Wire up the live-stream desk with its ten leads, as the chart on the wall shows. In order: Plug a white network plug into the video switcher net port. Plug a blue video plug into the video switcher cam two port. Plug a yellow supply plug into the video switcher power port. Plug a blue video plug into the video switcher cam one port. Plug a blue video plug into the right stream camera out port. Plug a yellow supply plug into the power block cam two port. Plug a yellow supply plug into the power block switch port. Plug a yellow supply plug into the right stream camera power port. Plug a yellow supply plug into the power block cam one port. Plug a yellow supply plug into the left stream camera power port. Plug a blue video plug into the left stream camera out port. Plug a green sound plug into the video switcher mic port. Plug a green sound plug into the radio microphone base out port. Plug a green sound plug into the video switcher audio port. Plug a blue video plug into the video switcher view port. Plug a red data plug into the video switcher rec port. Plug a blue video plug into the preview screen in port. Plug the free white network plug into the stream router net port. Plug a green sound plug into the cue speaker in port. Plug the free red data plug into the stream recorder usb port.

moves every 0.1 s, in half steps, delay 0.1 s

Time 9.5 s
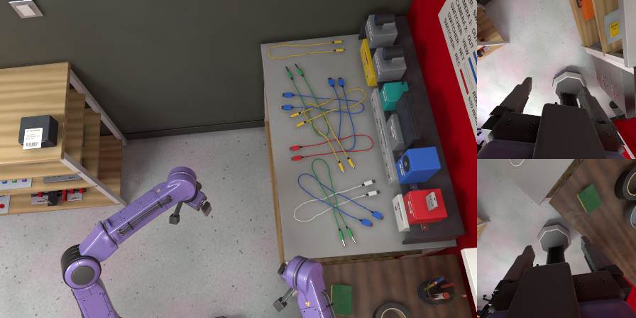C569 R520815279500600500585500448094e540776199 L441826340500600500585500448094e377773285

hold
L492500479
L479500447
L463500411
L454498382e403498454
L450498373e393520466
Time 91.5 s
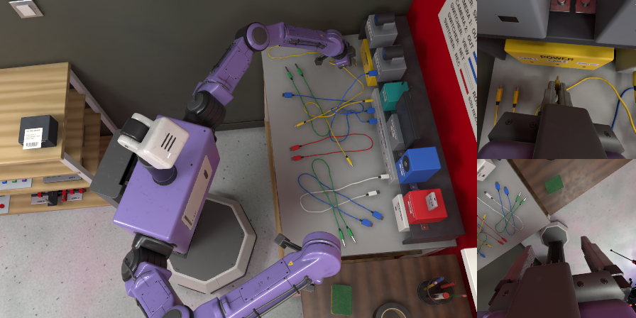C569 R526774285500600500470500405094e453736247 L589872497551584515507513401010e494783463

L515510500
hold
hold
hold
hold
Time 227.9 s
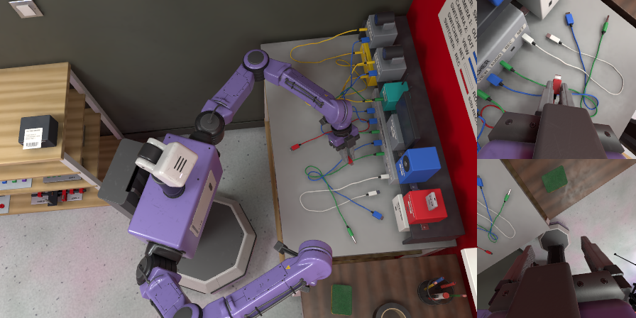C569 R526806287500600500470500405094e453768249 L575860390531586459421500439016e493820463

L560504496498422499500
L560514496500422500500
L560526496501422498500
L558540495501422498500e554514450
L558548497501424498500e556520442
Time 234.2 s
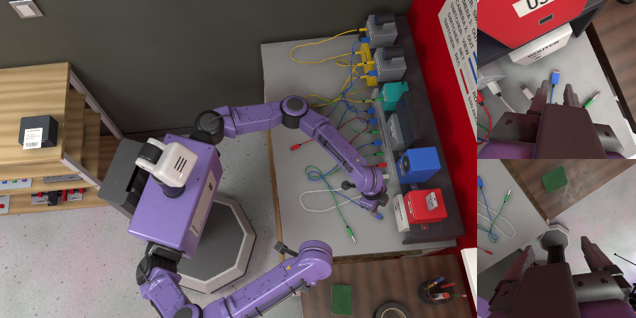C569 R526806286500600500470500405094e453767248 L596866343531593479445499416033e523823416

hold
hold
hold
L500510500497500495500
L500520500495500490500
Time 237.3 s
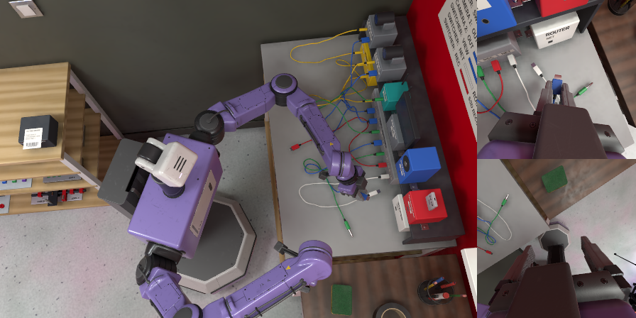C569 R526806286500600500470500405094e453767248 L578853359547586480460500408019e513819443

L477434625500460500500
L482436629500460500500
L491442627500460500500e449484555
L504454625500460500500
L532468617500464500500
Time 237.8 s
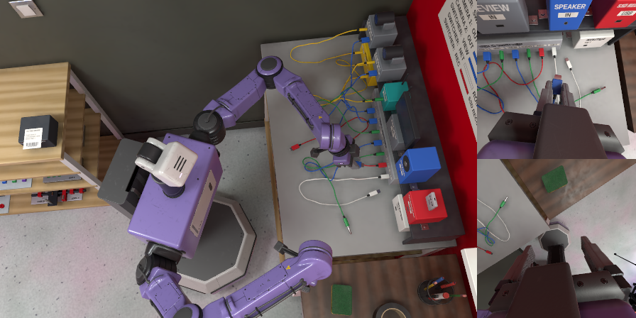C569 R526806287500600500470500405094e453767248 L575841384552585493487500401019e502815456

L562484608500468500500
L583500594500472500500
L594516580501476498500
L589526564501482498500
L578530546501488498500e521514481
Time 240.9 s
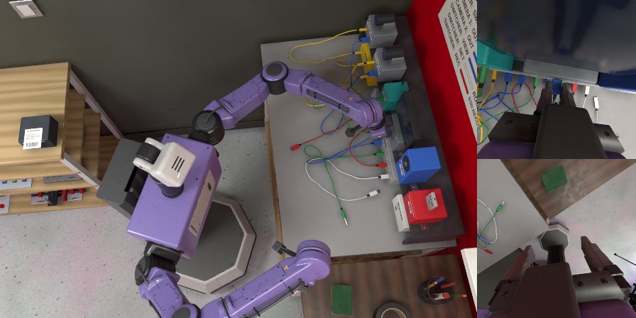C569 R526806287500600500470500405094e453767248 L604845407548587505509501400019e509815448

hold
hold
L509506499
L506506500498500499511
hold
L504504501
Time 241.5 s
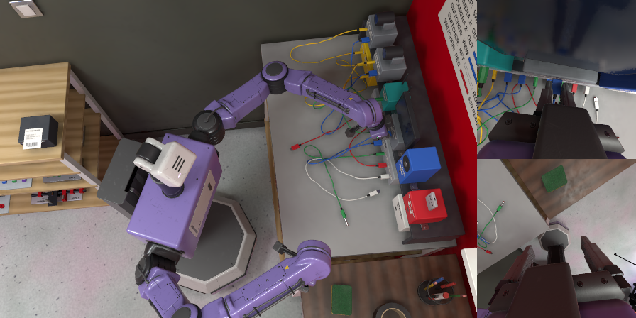C569 R526806286500600500470500405094e453767248 L604845407549587505509500400030e509815448

hold
R497498501
Re505506497 L492494499
L485492500
L470484497
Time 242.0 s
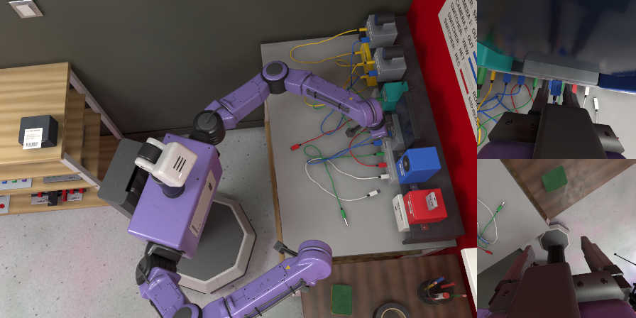C569 R526806287500600500470500405094e453768248 L604845407549587504509500400030e508815449

L450476492
L426480483499500502500
L409490469499498502500
R498500499e495494503 L402508446498496506500
L404524427500494506500e491502510
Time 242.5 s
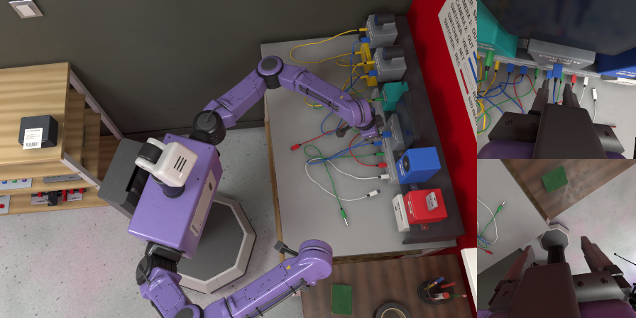C569 R526806287500600500470500405094e454768248 L593842405549587504509500400030e504814454

L420540407499494508500e515508486
L444552394499492510500
L473560380498492512500
L499566378498490512500
L527564383497490510500
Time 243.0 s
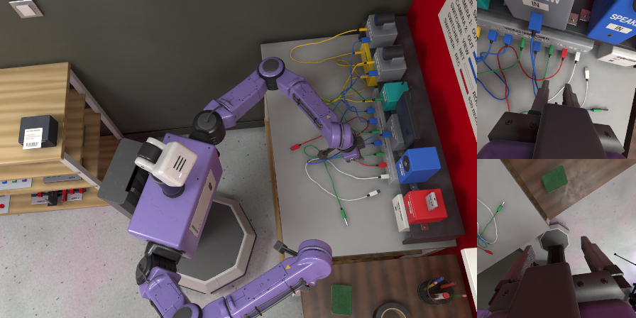C569 R526806287500600500470500405094e453767248 L579851384543590506514500401030e510815447

R501500498 L548560396497492510500e564518399
L571556416498494508500
L582554434498494506500
L575548455
L557538472
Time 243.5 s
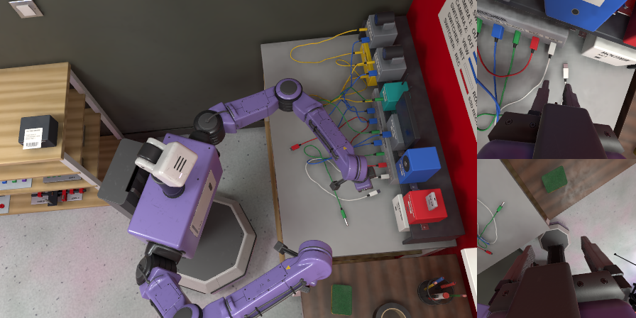C569 R526806286500600500470500405094e453767248 L590863365537593507520500402030e521818427

L532522485498500499500
hold
hold
hold
hold
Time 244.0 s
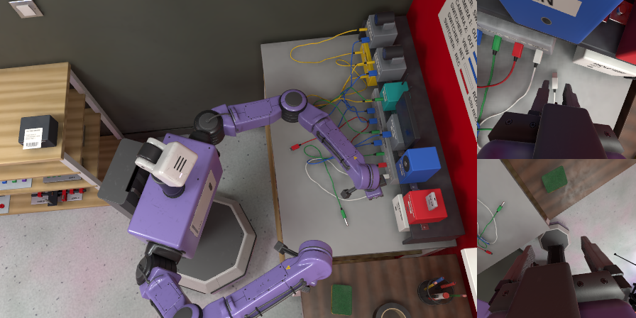C569 R526806287500600500470500405094e453767248 L595867362536593507521499402030e522819423

L502510501502492492500
L502520501505486485500e501512498
L501534503507478479500e501516496
L500544500507476477500e499520496
L500546500505482483500e500522494
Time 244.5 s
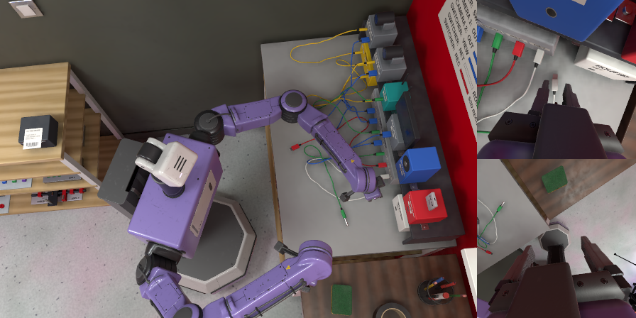C569 R526806286500600500470500405094e453767248 L596870363543590512529500404030e522821423

L498546499503490490500e499520496
L500536500501496496500
L500526500
hold
L500506500
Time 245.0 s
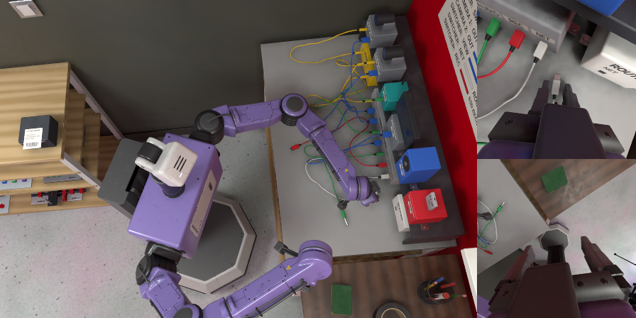C569 R526806286500600500470500405094e453767248 L596878363547587517535500406030e522824422

hold
L500500500500500500470
hold
hold
hold
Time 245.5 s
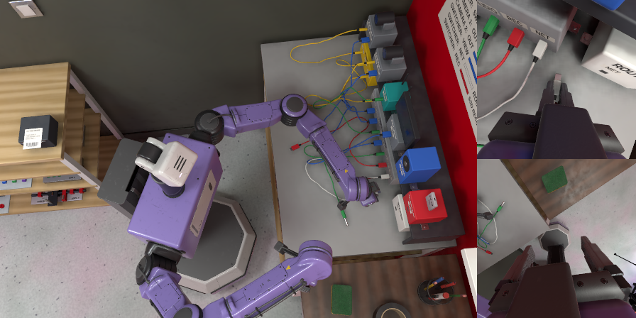C569 R526806286500600500470500405094e453767248 L596878363547587517535500406014e522824422

hold
L498492499
L496482499
L487462494500502500500
L475442486501506498500
L455426471501512498500e498474514
L442418458501518498500
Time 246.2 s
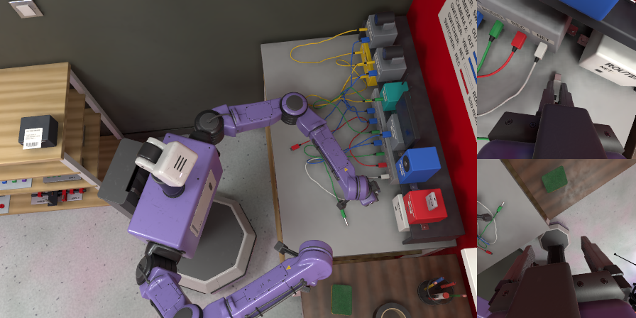C569 R526806286500600500470500405094e453767248 L594872361548586516533499406014e522820423

L446428447503522499500
L466444441503524499500
L508474442503526499500
L551496447501526498500e511510457
L579512462499522497500e512518449
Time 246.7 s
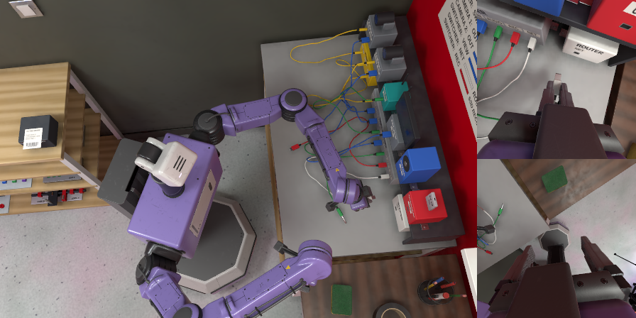C569 R526806286500600500470500405094e453767248 L587860351551585510518501402014e523817420

L585522477499516497500e509526452
L575532490
L557540499
L537548503
L522550503
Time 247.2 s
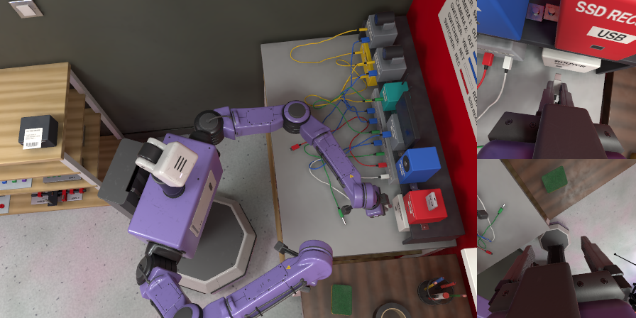C569 R526806286500600500470500405094e453767248 L602866346552585505509500400014e524821412

L512544502
L506534500
hold
L500508500
hold
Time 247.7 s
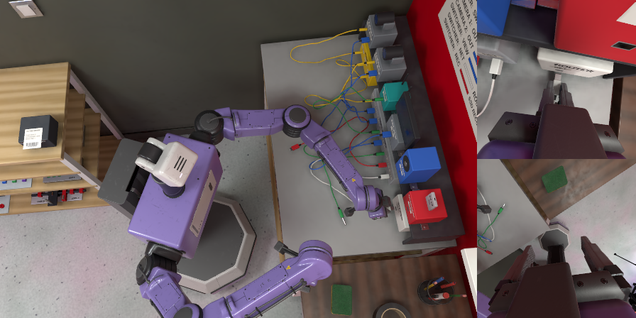C569 R526806286500600500470500405094e453767248 L604873347553585505509500400014e524823411

hold
hold
L502502501
L506502500499500502500
L510502501
L515500500
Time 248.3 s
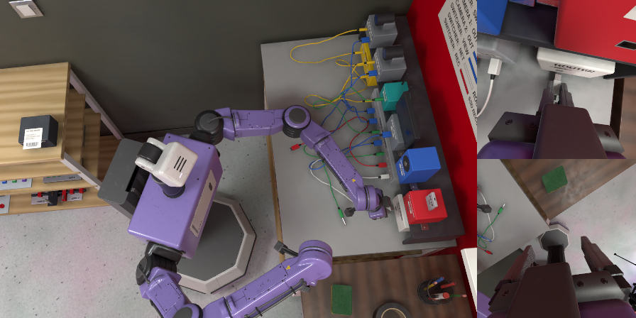C569 R526806286500600500470500405094e453767248 L605874347552585504509500400014e524823410

L516500503
L515498500
L515498500
L516500501
L518500504
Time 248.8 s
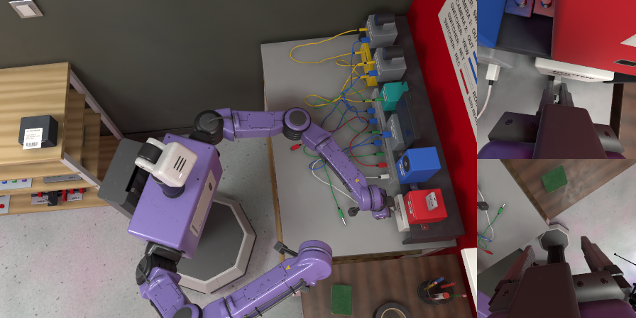C569 R526806286500600500470500405094e453767248 L607874347551586504509500400014e524823408

L518500504
L520500504
L522500503e500510485
L524500503501500498500e501510484
L524500503e501506484
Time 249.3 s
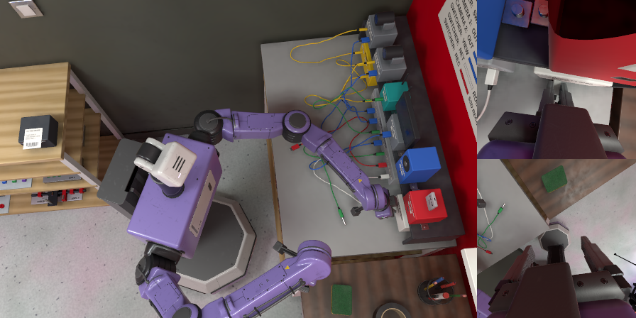C569 R526806286500600500470500405094e453767248 L609874347550586504509500400014e524823406

L528500505
L534500505
L538502506
L508508501500500500500
hold
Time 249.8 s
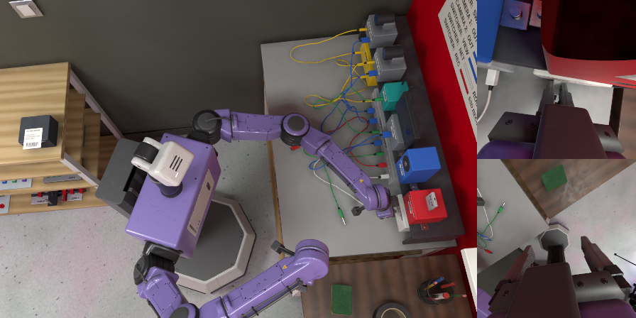C569 R524806287501600500470500405094e453767248 L609874347548587504508500400014e524824403

hold
hold
L509508499
hold
hold
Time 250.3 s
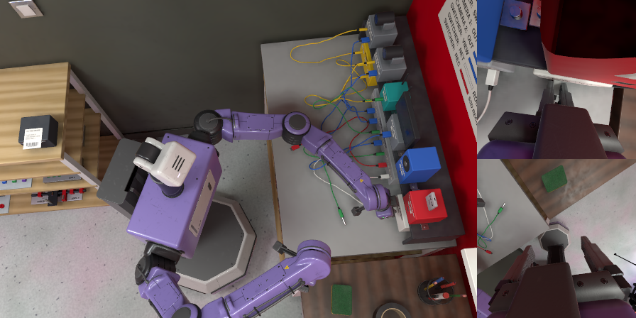C569 R526806287500600500470500405094e453767248 L609874347549587505508501400014e524824404

L506506500
L504504499498500499511
hold
hold
hold
L496496501
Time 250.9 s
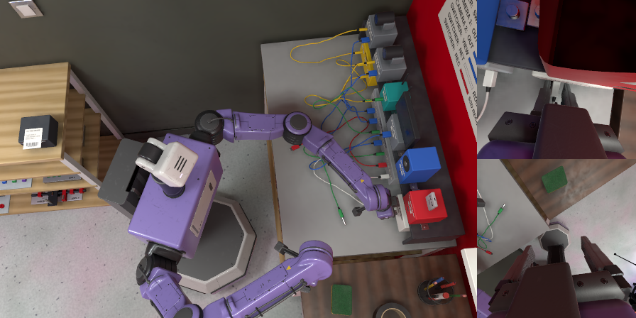C569 R527806286500600500470500405094e453767248 L610874347549587504508500400025e524824405

L490492499
L482488498
L467480498
L451472497500504500500e497492541
L434460496501514503500e496488551
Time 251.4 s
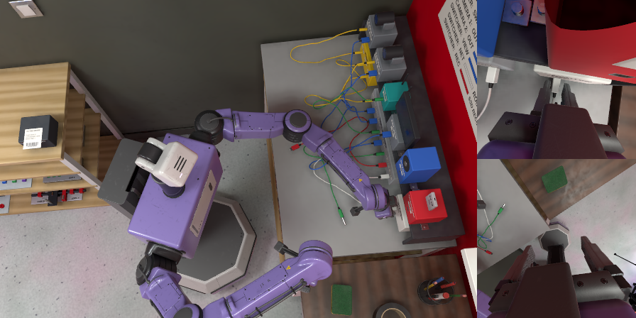C569 R526806286500600500470500405094e453767248 L607872347549587504508500400025e524822409

L428454496501526503500e493488561
L430448496501542504500e489488568
L434450498500556506500e486490569
L437462499502566507500e483498566
L437476499502572507500e483502560
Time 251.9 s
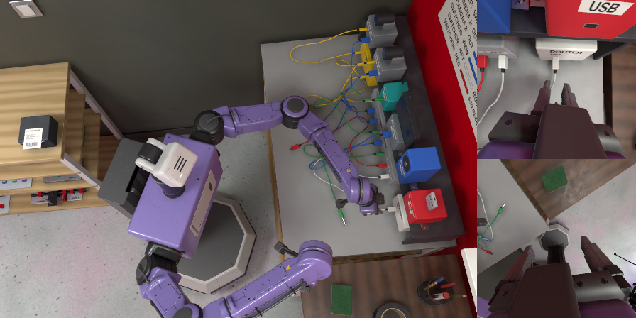C569 R526806286500600500470500405094e453767248 L594864346548588494488500401025e523821420

L437490499502574507500e480512557
L437496499502574507500
L437500499504574508500
L437502499504572506500
L437506499504572506500e487514527
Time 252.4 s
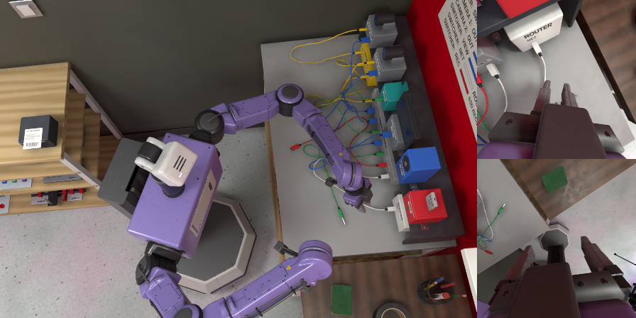C569 R526806286500600500470500405094e453767248 L581861346536590474441500419025e519822431

L437512501505572504500e488516524
L439522501505570504500e490520518
L443532501505562504500e491516514
L456530501503548503500e493516510
L468526500504534501500e493514508
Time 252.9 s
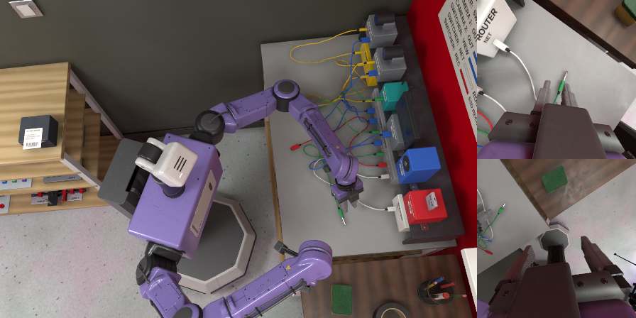C569 R526806287500600500470500405094e453767248 L568864346516592464408500460025e516826437

hold
L492508499502508501500
hold
L500500500
hold
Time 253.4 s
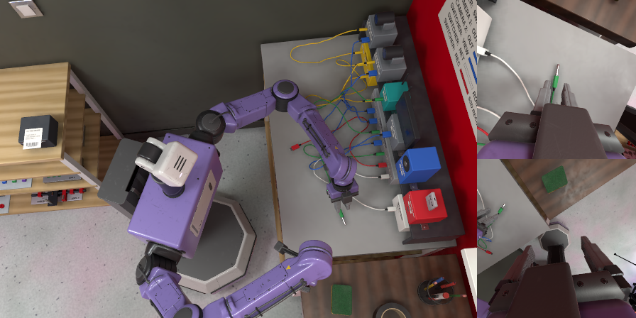C569 R526806286500600500470500405094e453767248 L565867346511593464404500471025e515827437

hold
L501506498494500498500
L501516496489500496500
L502530494483502495500
L502542492479502493500
L502546494483502495500
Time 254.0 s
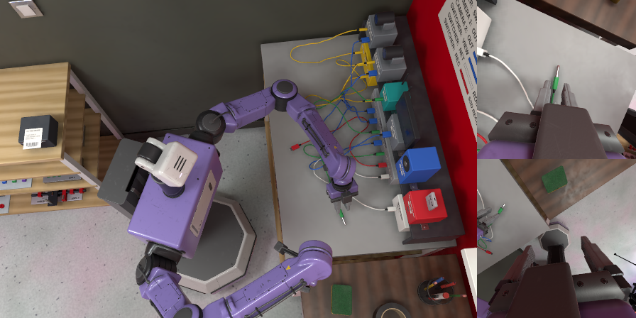C569 R526806286500600500470500405094e453767248 L565870345512590458404500472025e513829440

L499544496489500496500
L499534497494500498500
L499526497
L501516498
L500508500500500500475
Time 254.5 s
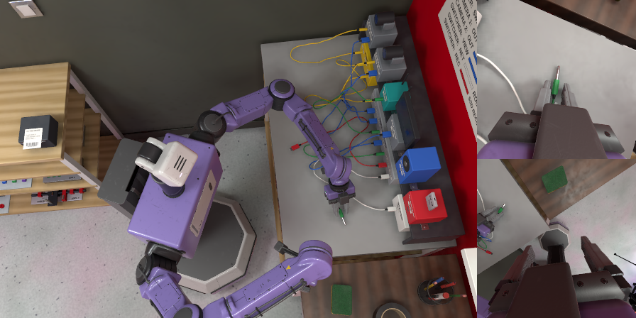C569 R526806286500600500470500405094e453767248 L565878344514587452404500472025e512832441

hold
hold
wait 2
L500494500
L502486501e500502500
L503468505500492500500e498494506
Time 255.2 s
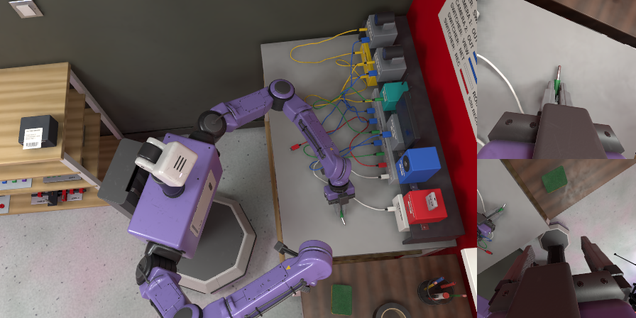C569 R526806286500600500470500405094e453767248 L565878345514587452404500472011e512832441

L507450511500482500500e497488510
L512430521500466500500
L518416529498450499500
L521408538498438499500
L526404544498430499500
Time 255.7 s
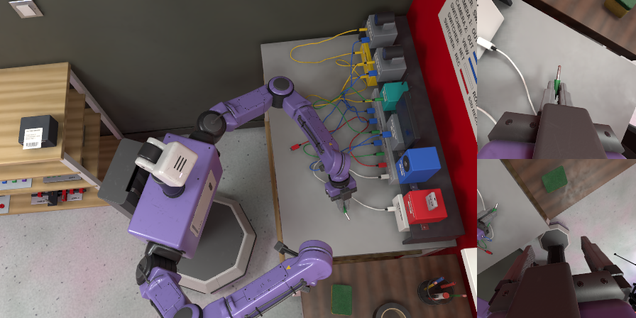C569 R526806286500600500470500405094e453767248 L567866348524586455412500453011e511827444

L527402546500426500500e499458508
L527402546500424500500
L533406548500424500500
L541414549499424497500
L555434551499424497500
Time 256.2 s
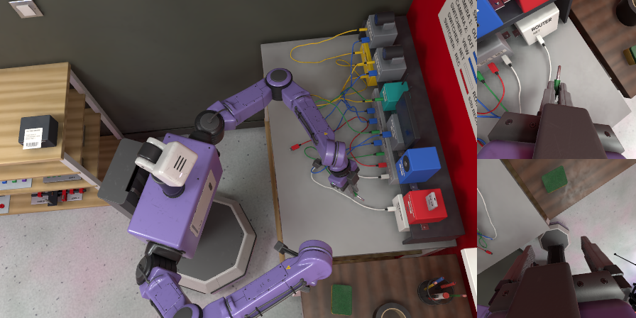C569 R526806286500600500470500405094e453767248 L573846358543586473447500415011e512818444

L571458554499424497500e521474467
L582486553500428500500
L587510551500432500500
L580524540501446498500
L570530531501460498500
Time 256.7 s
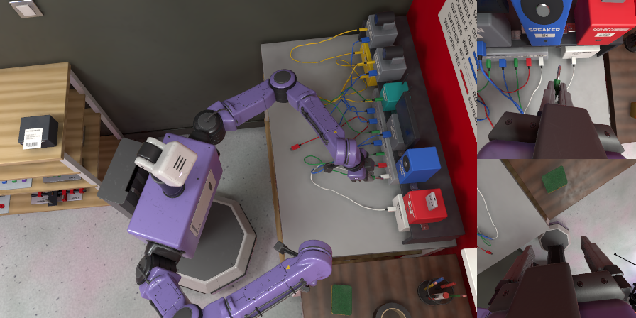C569 R526806286500600500470500405094e453767248 L588841368551586497495500400011e516813437

L551526518501478498500
L534518511
L520510504
hold
hold
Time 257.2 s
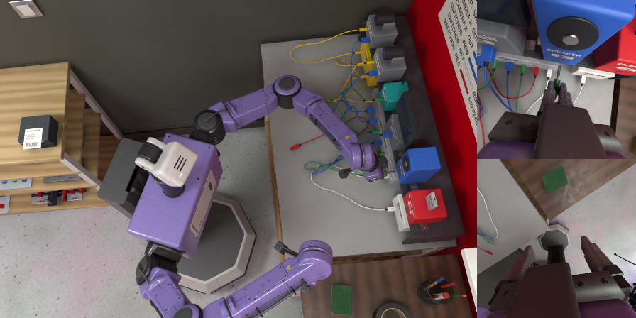C569 R526806286500600500470500405094e453767248 L597845371552585505509500400011e518814434

hold
hold
hold
L498500499
hold
L499500497
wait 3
